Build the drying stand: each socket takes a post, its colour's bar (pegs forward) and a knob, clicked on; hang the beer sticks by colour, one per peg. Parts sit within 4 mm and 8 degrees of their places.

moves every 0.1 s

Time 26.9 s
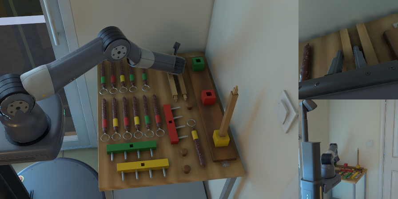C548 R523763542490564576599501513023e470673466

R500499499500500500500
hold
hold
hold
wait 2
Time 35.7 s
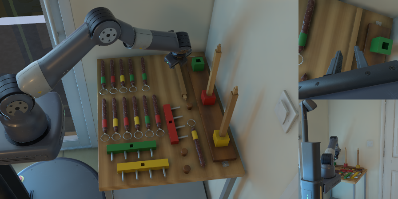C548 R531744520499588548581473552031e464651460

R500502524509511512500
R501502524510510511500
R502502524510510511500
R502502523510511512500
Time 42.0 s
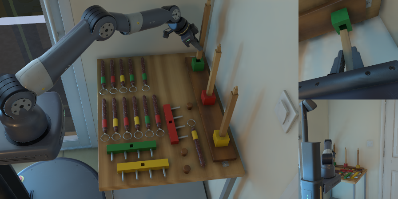C548 R558732532563578506489501599019e458660478

hold
hold
hold
R498503499501501499500
R497507499
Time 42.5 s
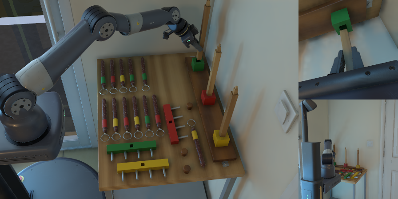C548 R558732532563577507489500599019e458660478

R499507499
R501504499
R501504498
R499504499
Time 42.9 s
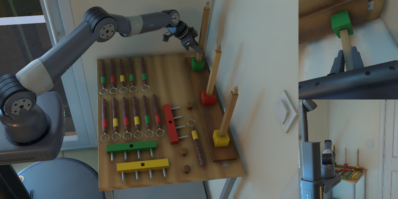C548 R558735532564577507489500599019e458662478

hold
R499500499
hold
hold
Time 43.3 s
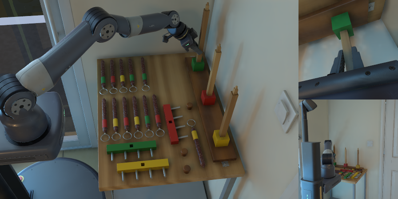C548 R558736532564577507489500599019e458662478

R499507499
R499515499
R499518499
R499515499
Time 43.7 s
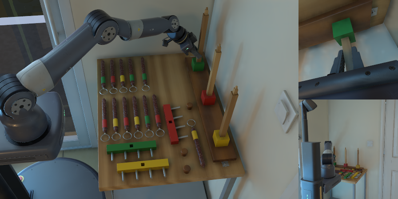C548 R558743532564577507489500599019e459665479

R499513499
R499508499500500500512
R499503499
hold
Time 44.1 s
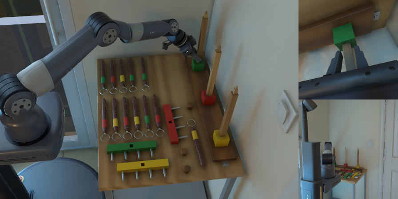C548 R558746532564577507489500599031e460667479

hold
hold
hold
hold
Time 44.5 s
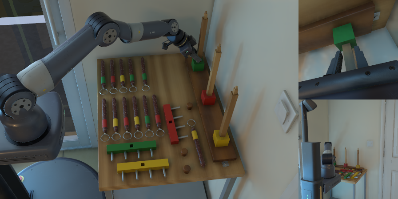C548 R558746532563577507489500599031e460667479

hold
hold
hold
hold
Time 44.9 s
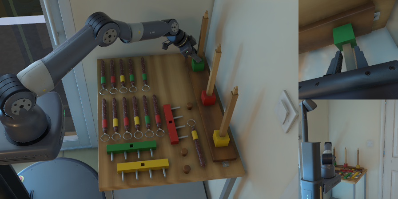C548 R558746532563577507489500599031e460667479

hold
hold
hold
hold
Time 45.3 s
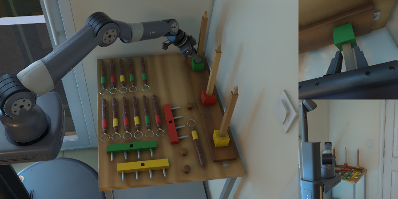C548 R558746532563577507489500599031e460667479

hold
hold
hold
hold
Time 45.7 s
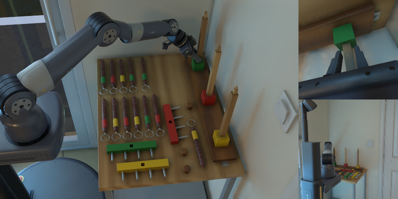C548 R558746532563577507489500599031e460667479

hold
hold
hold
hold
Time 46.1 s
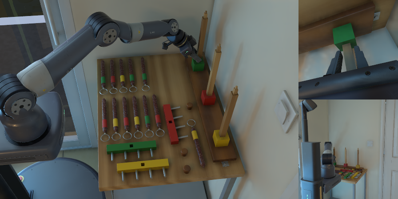C548 R558746532563577507489500599031e460667479

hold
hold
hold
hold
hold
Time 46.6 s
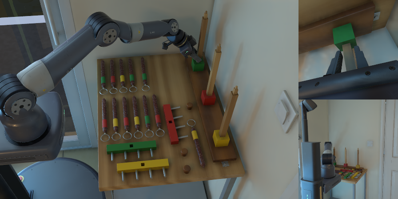C548 R558746532563577507489500599031e460667479

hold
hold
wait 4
R489487498500500502500
R477474496500500505539
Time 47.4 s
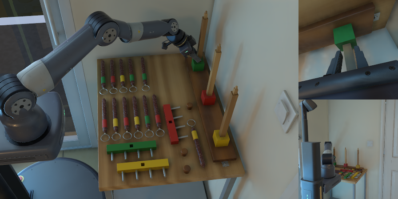C548 R556745532562578507489500599031e459665479

R469465494499500510500
R465466491498500514500
R464467486498500515500
R466470478498499516500
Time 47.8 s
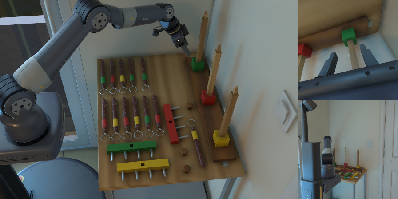C548 R542730528548588505489500599062e453648475

R473481466498499516500
R480494455498500517500
R487506449498500517500
R492511449498500516500
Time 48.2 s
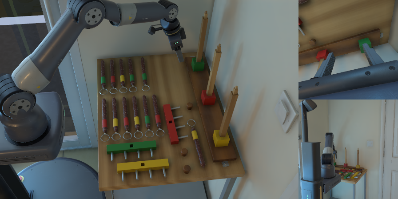C548 R533727511525597503488500599070e452639466

R495515450497500516500
R496516450497500516500
R497517450498500516500
R497516451498499515500
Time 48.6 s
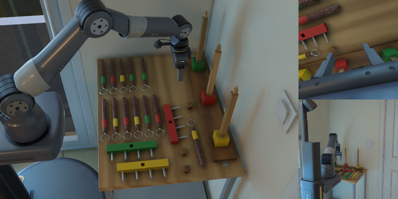C548 R531734490502600500488500599070e459642457

R497516451498499515500
R497516451498500516500
R498517451497500516500
R498517452497500515500
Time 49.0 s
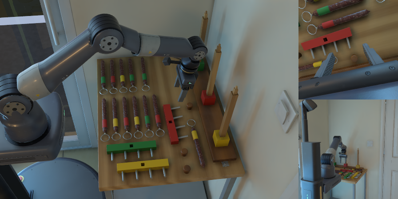C548 R530741469478597497487500599070e468651448

R497518455498500514500
R497519461498499513500
R498520474498499510500
R498519487499500506500
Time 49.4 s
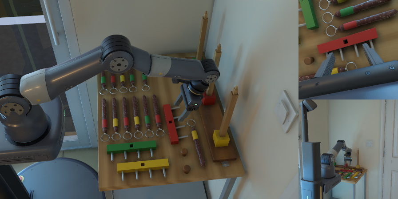C548 R529750453460591494486500599070e476664441

R498511495
hold
hold
hold
hold
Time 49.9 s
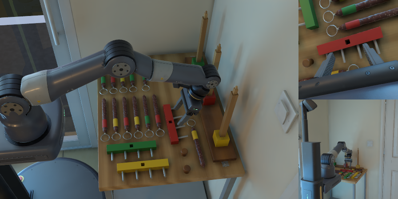C548 R529753451458591494486500599070e477667441

hold
hold
R499500500
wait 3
R499509500500500501500
R499519500
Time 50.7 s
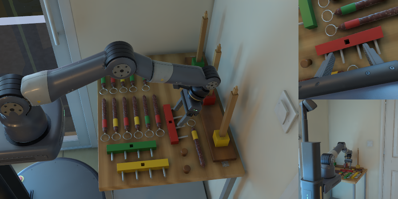C548 R529756452457590494486500599070e477668441

R499522500
R499517500500499500500
R499513499
R500510499
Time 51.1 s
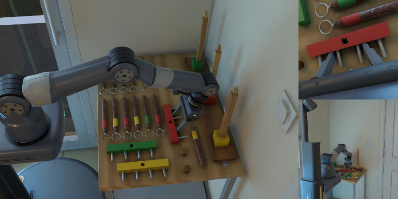C548 R529763452457590494486500599070e479674441

hold
hold
R499499500500500500460
R499499500500500500460
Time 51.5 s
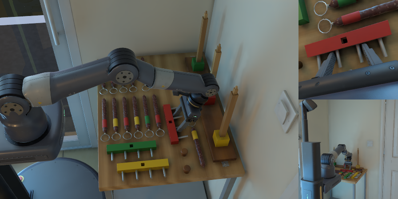C548 R529764452457590493486500599062e479675441

R499499499500500500460
R499499499500500500460
R499499499500500500490
R499499499500500500490
R499499499500500500490
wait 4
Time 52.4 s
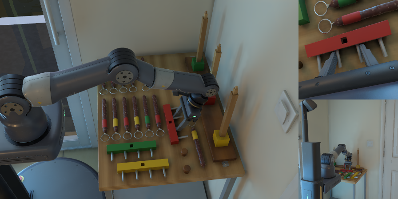C548 R529764452457590493486500599057e479675441

R499487499500496500500
R499475499500491500500
R499471499500486499500
R498475498500483500500
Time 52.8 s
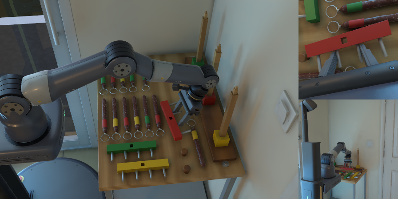C548 R529755451459590487470500595057e477669443

R497476498500482500500
R496476498500482500500
R495476498500482500500
R495477499500482501500
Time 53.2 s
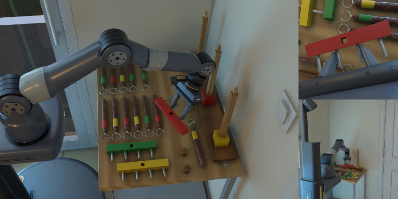C548 R527745451464590476445500583057e473660445

R493477499500482501500
R492478499499482500500
R491478499499482500500
R491478500500482500500
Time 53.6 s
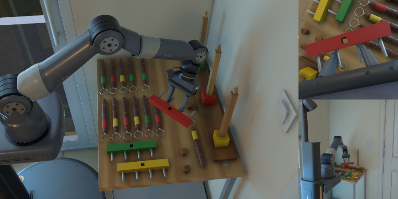C548 R524736451472590467424500565057e468649448

R491479499500482500500
R491478500500482500500
R491478500500482500500
R491479500500482500500
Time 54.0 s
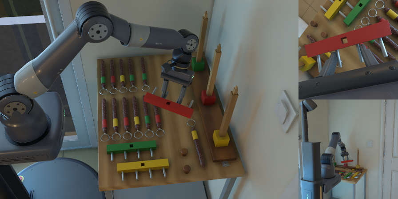C548 R521727451482590461409500541057e460638449

R492478501500482500500
R493478502499482500500
R493478502499482501500
R494478502500482500500
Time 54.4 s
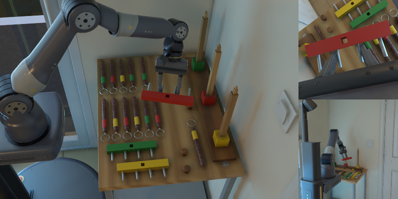C548 R518718452493590457401500514057e452629449

R495477503500482500500
R496477504500482500500
R498477505500482500500
R500477505500482500500
